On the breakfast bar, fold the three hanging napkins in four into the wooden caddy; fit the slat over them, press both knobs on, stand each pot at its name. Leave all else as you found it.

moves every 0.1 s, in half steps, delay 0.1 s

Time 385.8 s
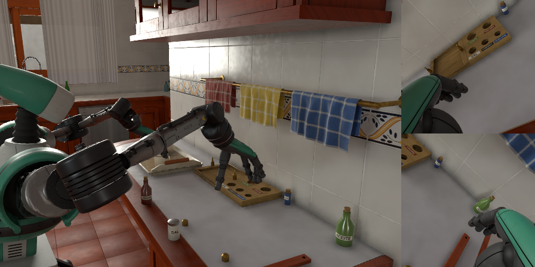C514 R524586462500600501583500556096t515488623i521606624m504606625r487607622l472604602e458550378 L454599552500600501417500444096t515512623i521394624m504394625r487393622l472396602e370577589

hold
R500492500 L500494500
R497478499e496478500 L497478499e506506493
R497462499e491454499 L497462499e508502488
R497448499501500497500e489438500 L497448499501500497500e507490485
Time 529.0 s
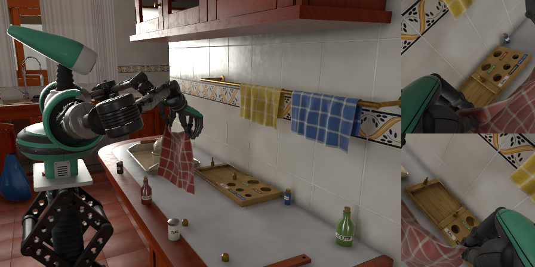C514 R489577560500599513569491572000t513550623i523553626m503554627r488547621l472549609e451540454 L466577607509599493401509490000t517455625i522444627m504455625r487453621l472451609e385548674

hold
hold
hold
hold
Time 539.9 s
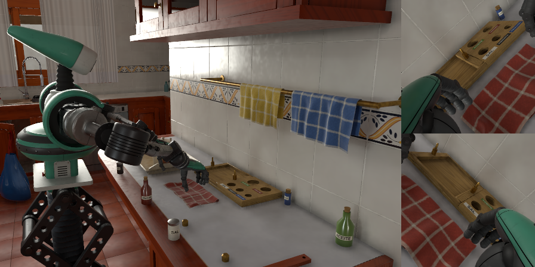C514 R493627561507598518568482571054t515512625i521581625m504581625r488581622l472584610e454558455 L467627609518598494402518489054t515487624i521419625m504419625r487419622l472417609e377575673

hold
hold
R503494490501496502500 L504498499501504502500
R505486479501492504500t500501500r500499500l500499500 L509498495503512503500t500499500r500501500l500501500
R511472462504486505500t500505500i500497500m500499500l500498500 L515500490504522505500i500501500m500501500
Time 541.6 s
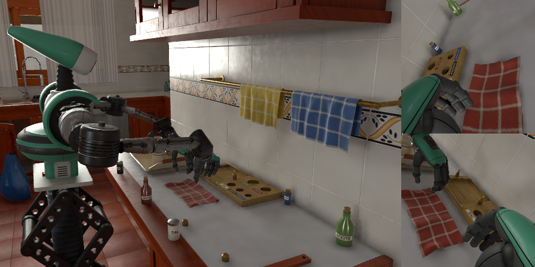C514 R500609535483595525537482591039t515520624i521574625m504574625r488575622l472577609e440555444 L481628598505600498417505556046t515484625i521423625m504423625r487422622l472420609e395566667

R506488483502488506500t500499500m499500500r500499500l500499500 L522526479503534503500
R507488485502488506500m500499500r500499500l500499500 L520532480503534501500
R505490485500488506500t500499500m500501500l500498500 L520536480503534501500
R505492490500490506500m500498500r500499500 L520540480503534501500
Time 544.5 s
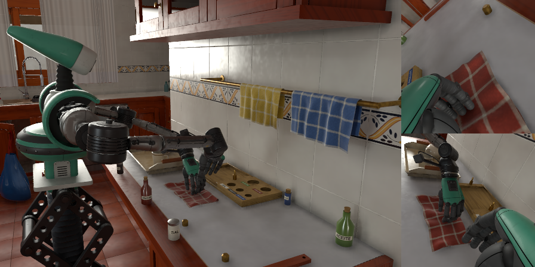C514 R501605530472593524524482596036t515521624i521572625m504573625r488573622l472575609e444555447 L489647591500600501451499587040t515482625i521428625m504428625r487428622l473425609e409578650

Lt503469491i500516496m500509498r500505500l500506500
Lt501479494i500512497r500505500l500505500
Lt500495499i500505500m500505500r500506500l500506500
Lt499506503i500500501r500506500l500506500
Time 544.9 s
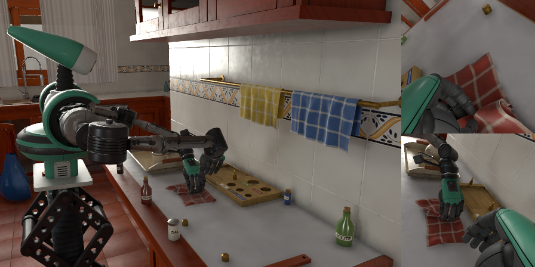C514 R501605530472593524524482596036t515521624i521572625m504573625r488573622l472575609e444555447 L490648591500600501451500587003t517457619i521441622m504436623r487434622l473432609e409578650

Lr500505500
Lt499505502i500499501m500502501r500504500l500504500
Lt501493498i500504499m500504500r500503500
Lt502480491i499511496m500507498l500502500
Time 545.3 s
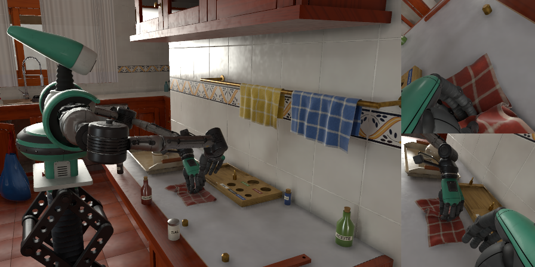C514 R501605530472593524524482596036t515521624i521572625m504573625r488573622l472575609e444555447 L490648591500600500451500587007t516462621i521442623m504438624r487441622l472438609e409578650

Lt503475488i499514495m501509498r500502500l500502500
Lt503479490r500502500l500502500
Lt503477489i500515495m500507498r500502500l500502500
Lt504475487i500517494m500508497r500503500l500503500
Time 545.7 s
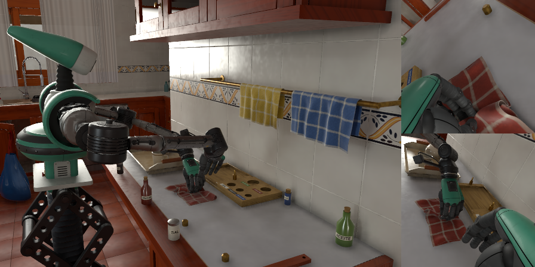C514 R501605530472593524524482596036t515521624i521572625m504573625r488573622l472575609e444555447 L489648591500600500451500587000t516458620i520444623m505444623r487443622l472441609e409578650

Lt504474486i499518493m500508497r500503500l500503500
Lt503473485i498518492m501509496r500504500l500504500
Li498519492m500509496
Lt505472485
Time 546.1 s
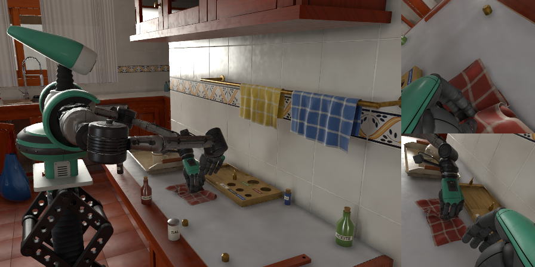C514 R501605530472593524524482596036t515521624i521572625m504573625r488573622l472575609e444555447 L490648590500600500451500587000t515458621i518444624m504445624r487447622l472445609e409578650

Lr500501500l500501500
Lt504473485i492515493m501511496r500502500l500502500
Li492513494
hold
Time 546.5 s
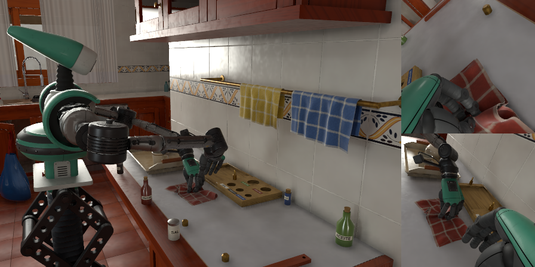C514 R501605530472593524524482596036t515521624i521572625m504573625r488573622l472575609e444555447 L490648591500600500451500587000t515454620i527450623m503445624r487449622l472447609e409578650

Lt505474486r500502499
Li494515493m501511496l500501500
hold
Lt506474485i495517492m501512495r500501500
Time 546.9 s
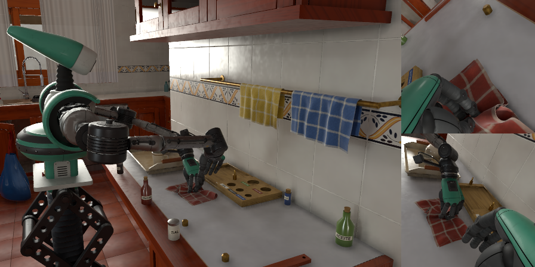C514 R501605530472593524524482596036t515521624i521572625m504573625r488573622l472575609e444555447 L490648591500600500451500587000t513454620i524449624m504445625r487451621l472449609e409578650

Lt508473485i499519491l501501500
hold
hold
L498504501m501513495
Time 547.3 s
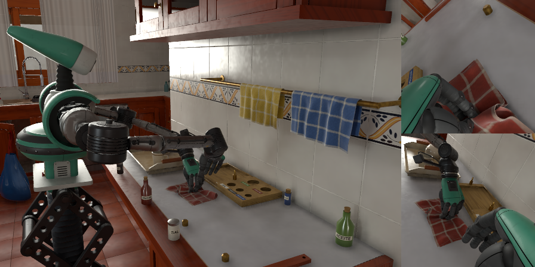C514 R501605530472593524524482596036t515521624i521572625m504573625r488573622l472575609e444555447 L490647591500600500451500587000t511454621i520448625m504444625r487452622l473450609e409578650

L498500501
L498492501r500501500
L499482503t509472484m501514494l500501500
L501474502
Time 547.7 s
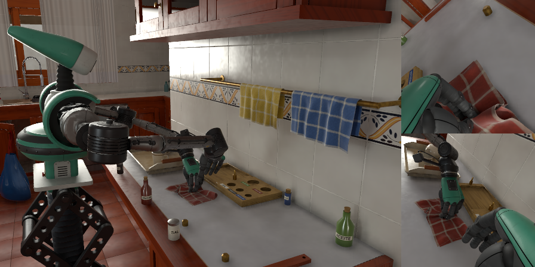C514 R501605530472593524524482596036t515521624i521572625m504573625r488573622l472575609e444555447 L489646591500600501451499587000t511454621i520448625m504444626r487452622l473450609e409578651

L500470500i499520490
L497472499
L498472501
L500472500
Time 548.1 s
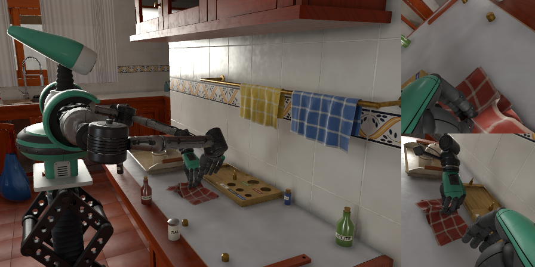C514 R501605530472593524524482596036t515521624i521572625m504573625r488573622l472575609e444555447 L489641591500600501451499587000t511454621i522449625m505444626r487452622l473451609e409575652

L502472499e502480506
L500472500
L500472500
L498478501
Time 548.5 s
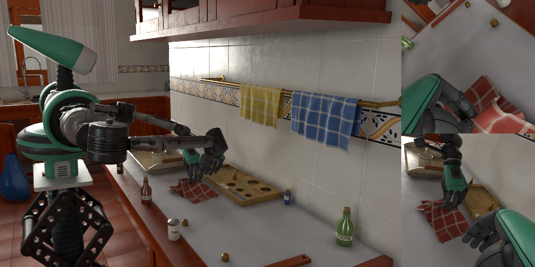C514 R501605530472593524524482596036t515521624i521572625m504573625r488573622l472575609e444555447 L489635591500600501451499587000t511454621i522449625m505444626r487453622l473451609e409572653

L500484500
hold
L499496498
hold
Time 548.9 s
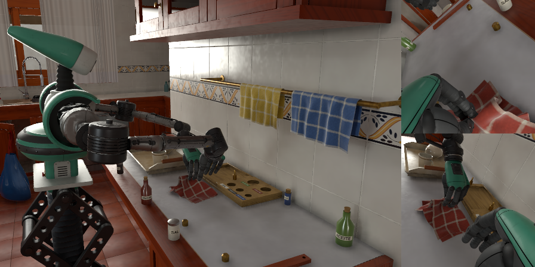C514 R501605530472593524524482596036t515521624i521572625m504573625r488573622l472575609e444555447 L489632591500600500451499587000t511454621i522449625m505444626r487453622l473451609e409571654

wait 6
L500504500
L500508500
L500518500
L500526500
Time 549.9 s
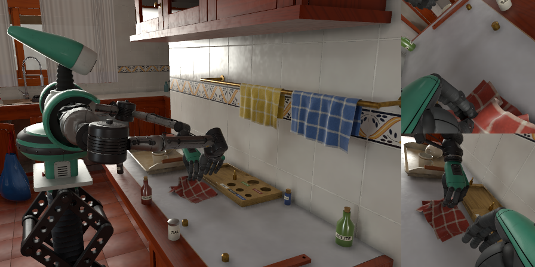C514 R501605530472593524524482596036t515521624i521572625m504573625r488573622l472575609e444555447 L489633591500600500451499587000t511454621i522449625m505444626r487453622l473451609e409571654

L500530500
L500530500
L501528502
L499530503
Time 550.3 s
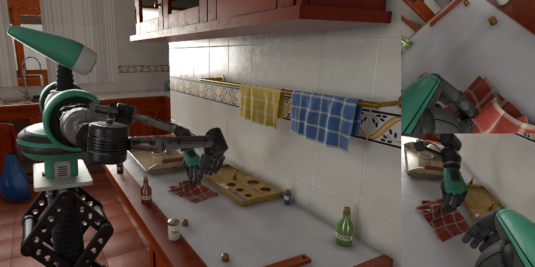C514 R501605530472593524524482596036t515521624i521572625m504573625r488573622l472575609e444555447 L489639591500600500451499587000t511454621i522449625m505444626r487453622l473451609e409574652

L498530501
L500528500
L500520500
L500512500
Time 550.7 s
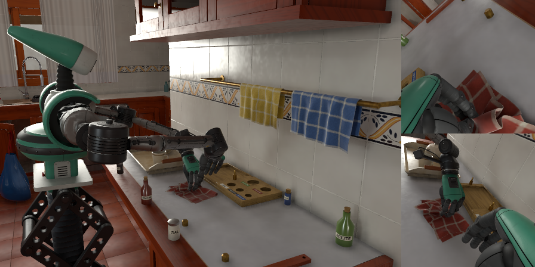C514 R501605530472593524524482596036t515521624i521572625m504573625r488573622l472575609e444555447 L489645591500600500451499587000t511454621i522449625m505444626r487453622l473451609e409577651

L500506500
hold
hold
L500504500
L500506500t507478489i498514493m500511494r500498500l499498500
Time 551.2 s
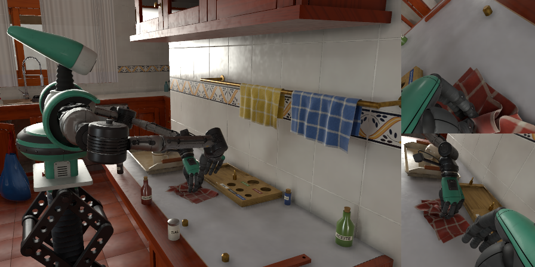C514 R501605530472593524524482596036t515521624i521572625m504573625r488573622l472575609e444555447 L489647591500600501451499587000t511454621i522449625m505444626r487453622l473451609e409578651

L500508500t505498499i499500498m499501497r500492500l498491500
Lt504507503i499496500m499500499l500492500
Lt504516504i499489501m499494500r500489500l501487500
Lt505523504i499483501m500487500r500487500l500489500
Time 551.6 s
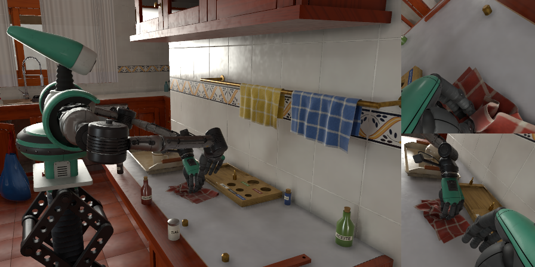C514 R501605530472593524524482596036t515521624i521572625m504573625r488573622l472575609e444555447 L489647591500600501451500587000t513458622i521445625m504443625r487446621l472443609e409579650

Lt503528501i499475500m500482500r500484500l499484500
L498504501t502528499i499471498m500477499r500482500l501486500
Lt501526498i499475497m500481499r501488500l501487500
Lt500519497i500485498m500488499r500490500l501490500
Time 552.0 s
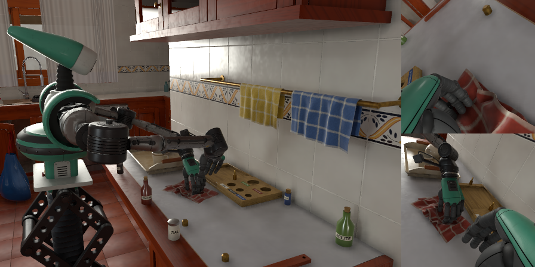C514 R501605530472593524524482596036t515521624i521572625m504573625r488573622l472575609e444555447 L489647590500600501451500587051t517486624i520417624m504422624r487426621l472425610e409579650

Lt499512498i501503501m500497500r500494500
Lt499490501i501511503m500503501r500498500l500499499
Lt500469499i500519501m500508500
Lt502454493i500522498m500512499
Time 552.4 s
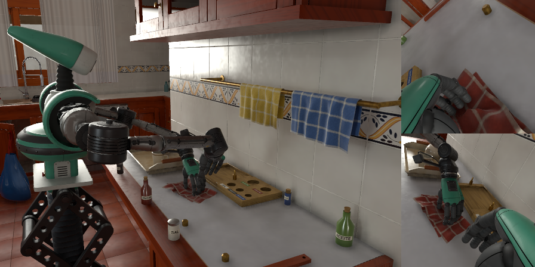C514 R501605530472593524524482596036t515521624i521572625m504573625r488573622l472575609e444555447 L489648591500600501451500587062t516494623i521417625m504416624r488420621l473419609e409579650

Lt503462491i500518498m500510499
Lt502479493i500511498m500508499r500503500l500503500
Lt499503502i500499501m500499501r500499501l500499501
Lt497528508i500483503m500488502r500492501l500494501
